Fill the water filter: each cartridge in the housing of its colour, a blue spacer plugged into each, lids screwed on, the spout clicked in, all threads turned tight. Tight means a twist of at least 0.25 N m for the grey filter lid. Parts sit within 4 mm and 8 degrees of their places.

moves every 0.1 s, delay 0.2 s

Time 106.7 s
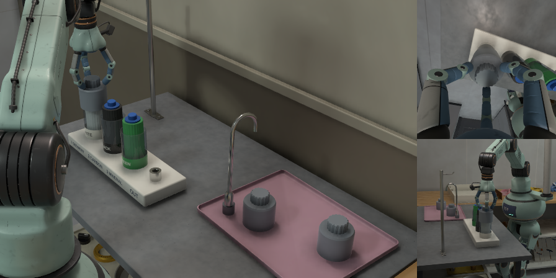C529 R420654609500600500552500415056t500464647i531518646m469518647e425574524

R501500500500449500500
R500500500500449500500
R500501500499449500500
R500500500499449500500
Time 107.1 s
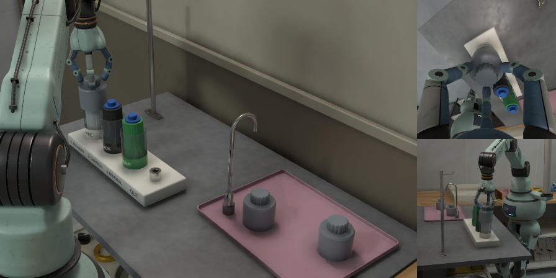C529 R420654610500600500597500475056t500464647i531518646m469518647e425573524

R500500500499448501500
R500500500499448501500
R500500500499449500500
R500500500500449500500
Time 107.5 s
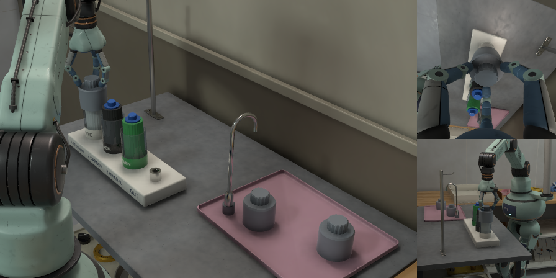C529 R420654610500600500587500550056t500464647i531518646m469518647e425573524

R500500500500448501500
R500500500499448501500
R500500500499448500500
R500500500499449500500
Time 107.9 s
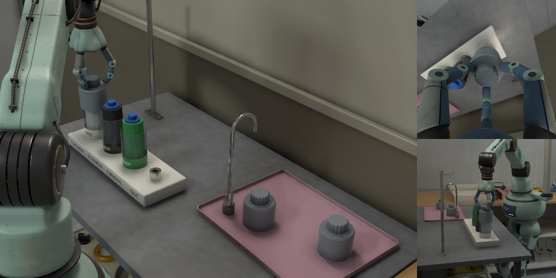C529 R420654610500600500528500596056t500464647i531518646m469518647e426573524

R500500500499449500500
R500500500500449500500
R500500500500449500500
R500500500499448500500
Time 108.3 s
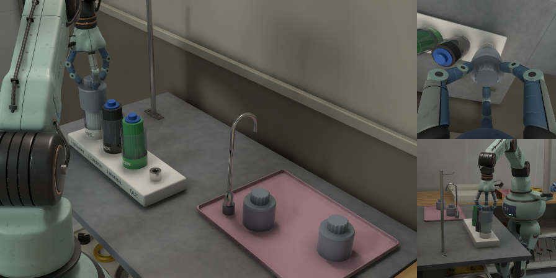C529 R420654610500600500454500589056t500464647i531518646m469518647e425574524

R500501500499449500500
R500500500499449501500
R500499500499449501500
R500500500500450500500
